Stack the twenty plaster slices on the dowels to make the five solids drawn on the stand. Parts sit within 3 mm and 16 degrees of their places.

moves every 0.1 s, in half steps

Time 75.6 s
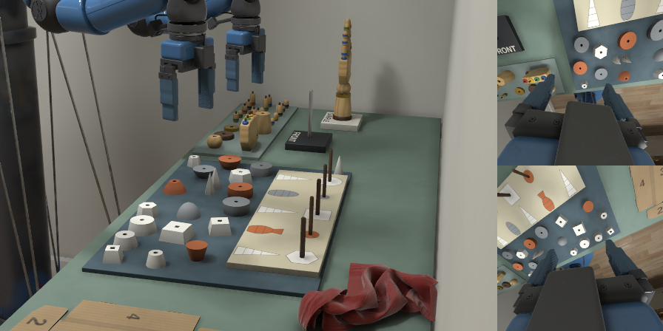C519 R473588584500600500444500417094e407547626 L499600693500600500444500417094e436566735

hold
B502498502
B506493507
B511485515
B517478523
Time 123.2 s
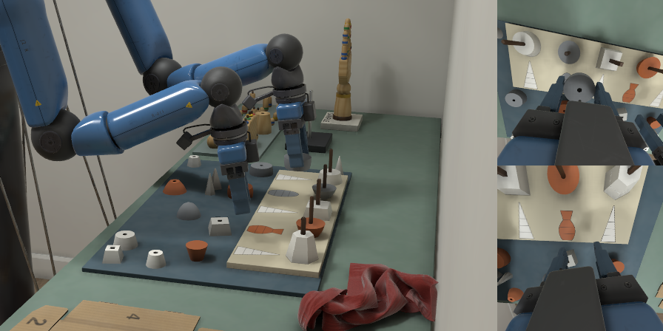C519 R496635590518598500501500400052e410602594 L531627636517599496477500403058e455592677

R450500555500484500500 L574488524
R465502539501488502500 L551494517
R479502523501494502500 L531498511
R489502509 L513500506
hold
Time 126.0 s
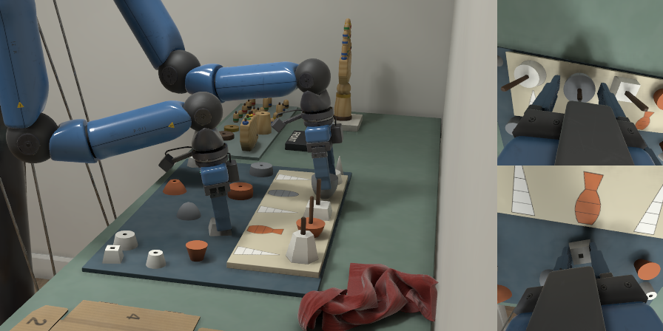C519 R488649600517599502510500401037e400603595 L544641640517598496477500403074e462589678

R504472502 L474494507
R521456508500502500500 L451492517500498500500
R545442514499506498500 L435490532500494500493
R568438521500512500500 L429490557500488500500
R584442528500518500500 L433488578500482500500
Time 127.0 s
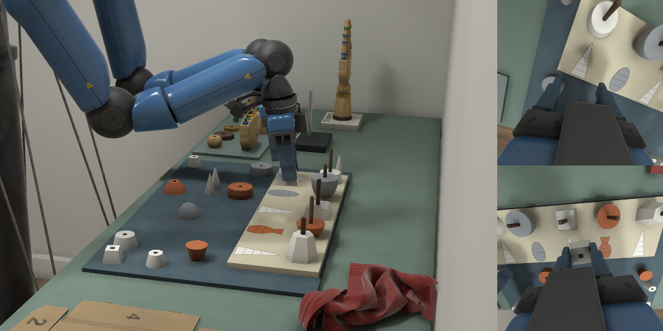C519 R524626611517599498486500401037e438591601 L517636674517598500502500400067e433602695

R580486525499516498500 L466498581500482500500
R557494519502512499500 L474502557500488500500
R534500509502506499500 L483502532503492501500
R514502503 L490500514
hold
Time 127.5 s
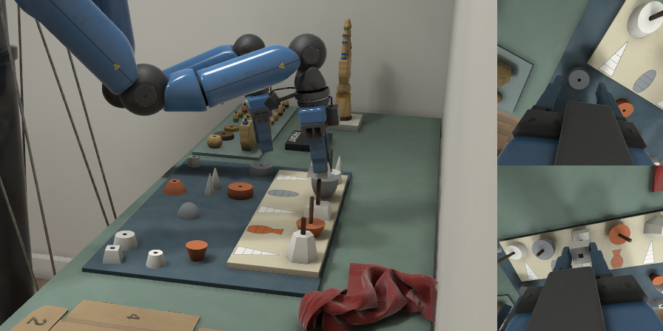C519 R538624615517599496477500403037e451582604 L511636688517598502512500401067e426603698

L500500500500500500500
R500500500
hold
hold
hold
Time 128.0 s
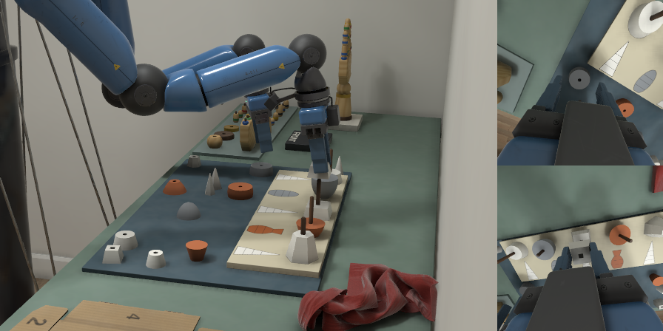C519 R538624615517598496477500403037e451582604 L511636688517599502512500401067e426603698

R500504500
R502508499
R502512499
R500518500
R500530500
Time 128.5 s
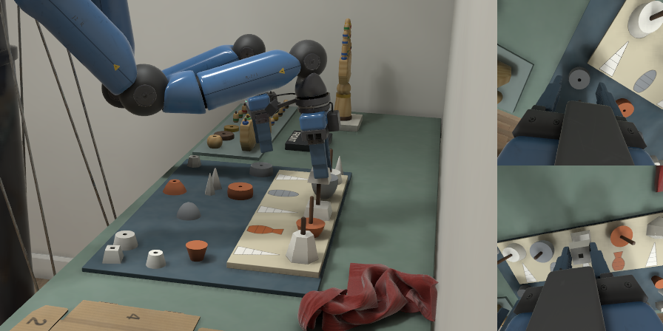C519 R538627615517598496477500403037e451582604 L511636688517598502512500401067e426603698

R500544500
R500566500
R502566499
R500540500
R500516500499500498516
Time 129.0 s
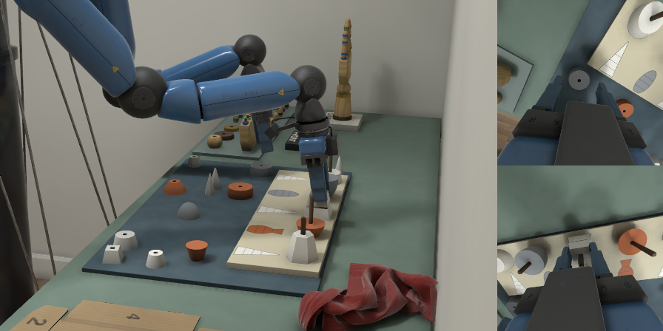C519 R538640615516599496477500403037e449583604 L511636688517599502512500401067e426603698

R500506500
hold
hold
hold
hold
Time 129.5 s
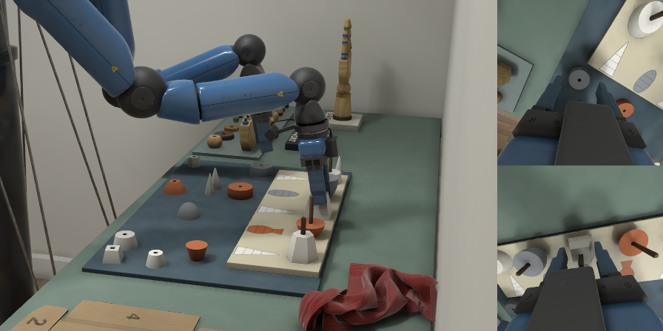C519 R538640615517598496478500403053e449583604 L511636688517599502512500401067e426603698

hold
hold
hold
R490496504
R478494507
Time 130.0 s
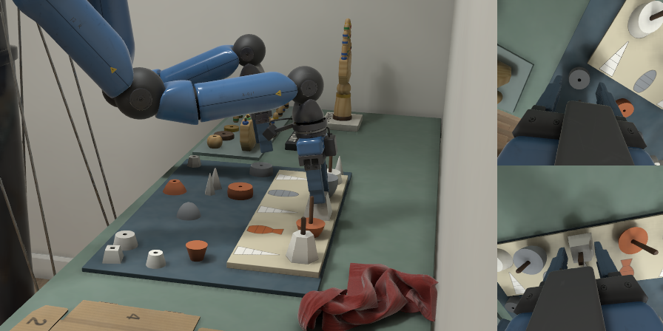C519 R537640615517598496478500403053e449584604 L511636688517599502512500401067e426603698

R459492514
R441490523500498500516
R430488542500490500500
R427488560500480500500
R430488568501478502500
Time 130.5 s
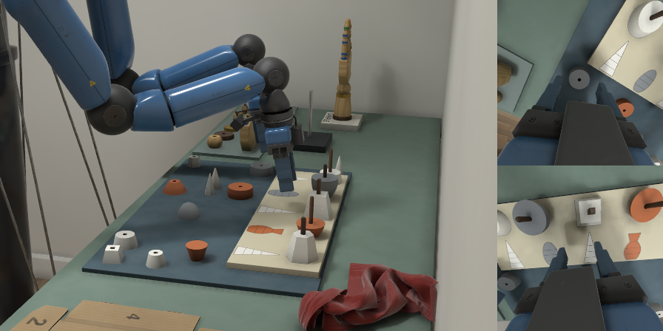C519 R522637625518598497485500401053e435592606 L511636688517598502512500401067e426603698

R432488572501478502500
R433490573500478500500
R433492573500478500500
R439496565501480502500
R450500553501482502500
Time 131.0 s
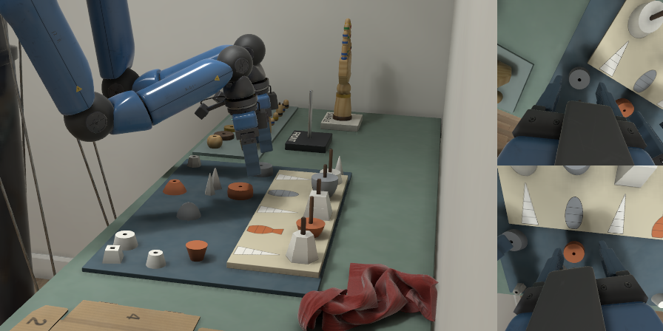C519 R502635645518598501507500400069e423597609 L511636688517598502512500401067e426603698

R463502535500488500500
R478502521500494500500
R489500509
R497500502
hold
hold
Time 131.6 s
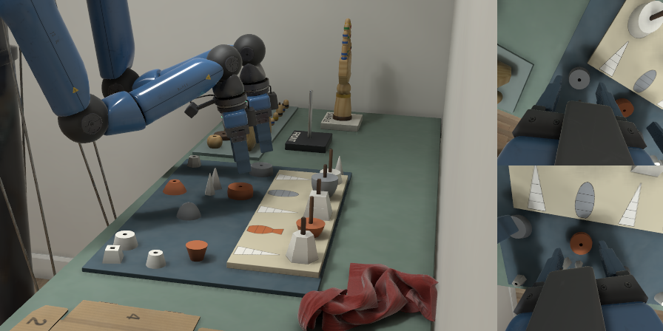C519 R498635649518598502511500401069e420598610 L511636688517598502512500401067e426603698

hold
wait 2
R500510500 L499510498
R501522502 L497522499
R501536502 L497536499
R501546502 L499544498
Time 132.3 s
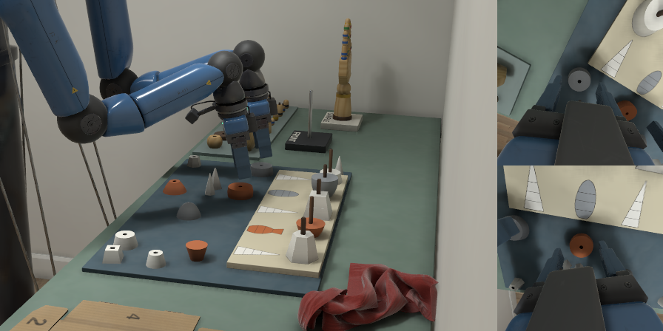C519 R498640650518598502511500401069e420598610 L511640688517599502512500401067e424603698

R500544500 L499544498
R500536500500498500494 L500538500500500500494
R500524500 L500524500
R500514500500500500500 L500514500
R500506500 L500506500499500498494
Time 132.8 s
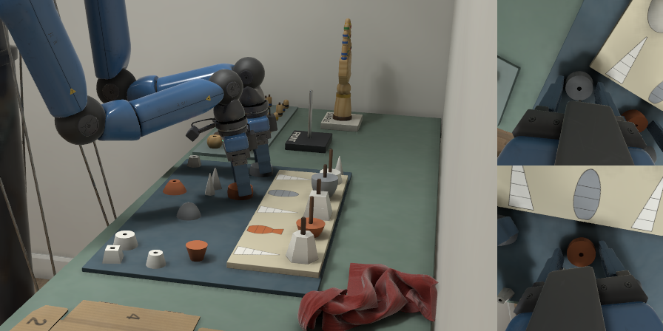C519 R498649650517598502512500401069e419598609 L511649687517599502512500401061e423603698

hold
R500498500500500500494 L500498500500500500494
hold
R500498500500500500494 L500498500500500500494
hold
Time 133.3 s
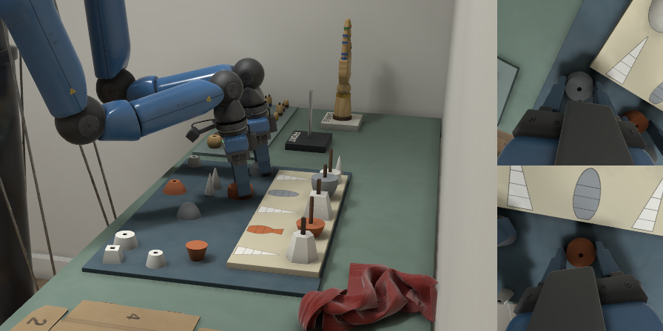C519 R498649650517598502512500401057e419598609 L511649687517598502512500401053e422603698

R500500500500500500494 L498500501500500500494
hold
hold
R500490500 L500490500
R501480497 L501482497
R508466486 L508470490
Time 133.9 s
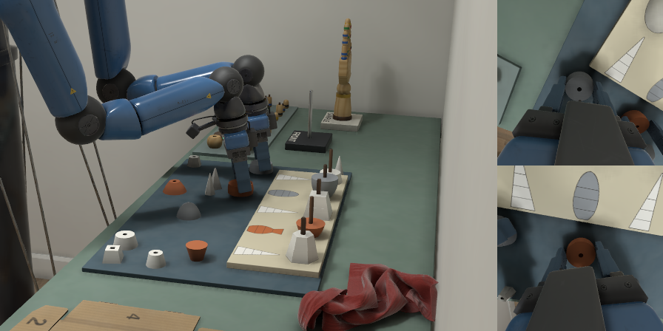C519 R499646649517598502512500401057e419598609 L511647687517599502512500401053e423603698

R517456470500502500500 L515460479500502500500
R529450449500508500500 L526452462500506500500
R537450432500512500500 L536452449500512500500
R546454419500514500500 L545454436500516500500
R549460412500516500500 L548458430500516500500
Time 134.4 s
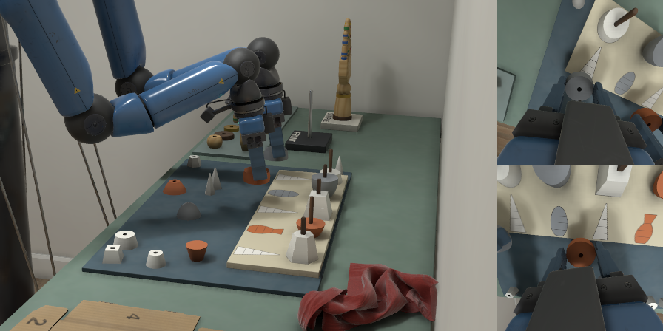C519 R508633632517598501503501400057e424597606 L520634674518598501503500400053e435602695

R552464410498518501500 L549464429500516500500
R551468409498516501500 L551468427498516501500
R553470408499516498500 L552472425498516501500
R553476408499516498500 L552476425500516500500
R551480409500516500500 L551480427499516498500
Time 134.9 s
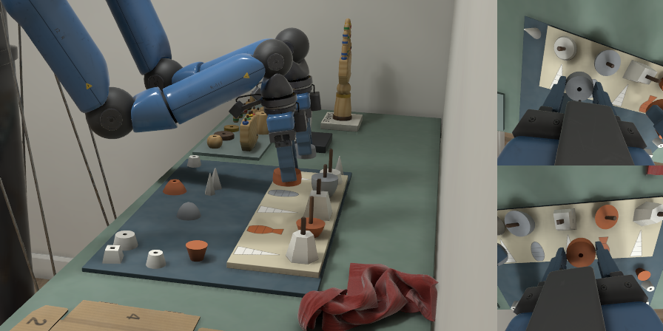C519 R523625606517599498487500401057e436593600 L534627654517599498487500401053e453595685

R548486415500514500500 L547484432499516498500
R541492429499512498500 L539490442499514498500
R531496445499510498500 L532496454499510498500
R520498461500508500500 L520498471500506500500
R512498478 L511498484500504500500
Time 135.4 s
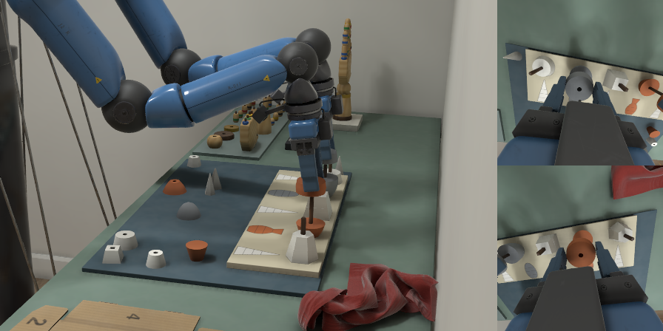C519 R532624590517599497477501403057e444587594 L543625641517599496478500403053e463588677

R505498492 L505500492
hold
hold
hold
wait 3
R499502498 L500502500
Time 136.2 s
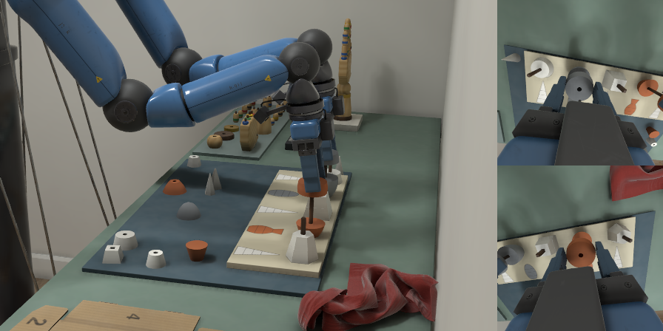C519 R532624590517599497478500403057e445587593 L544626640517599496477500403053e464587676

R499508498 L500506500
R499512498 L500512500
R499518498 L498518501
R500530500 L498528501
R500542500 L500536500
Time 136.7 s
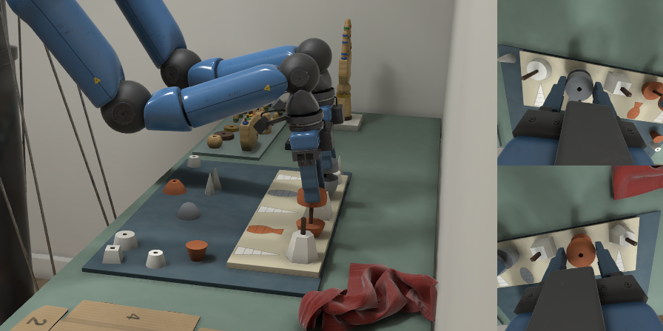C519 R532630589517599497478500403057e444588593 L543631640517599496477500403053e463588677

R500548500499500498500 L500528500
R500548500 L500516500500500500516
R498536501 L500506500
R498520501500500500516
R500508500
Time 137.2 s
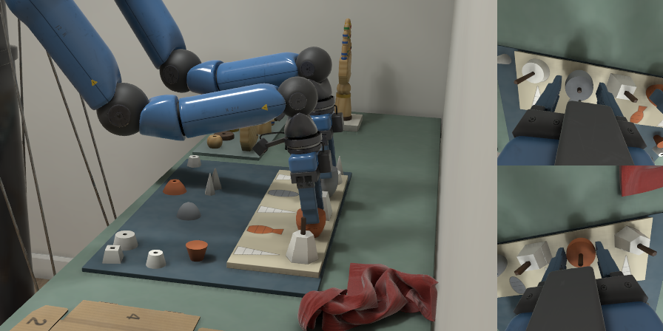C519 R532640590517598496478500403057e442589593 L544635640517599496477500403069e463588677

hold
hold
hold
hold
hold
hold
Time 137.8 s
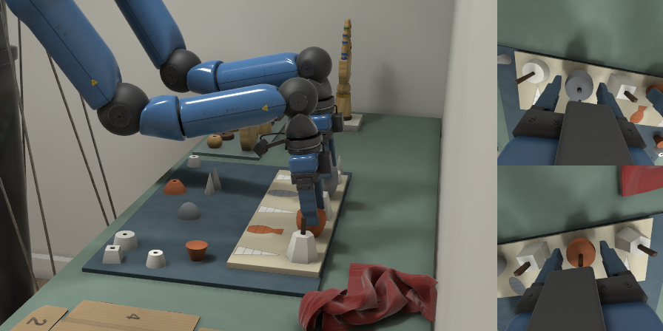C519 R532640589517598496478500403073e442589593 L544635640517599496477500403069e463588677

R489496502 L492498503
R479494504 L483496503
R462492507 L468494506
R443490507500500500494 L455492507500502500500
R421490502498500497500 L438494499499506498500
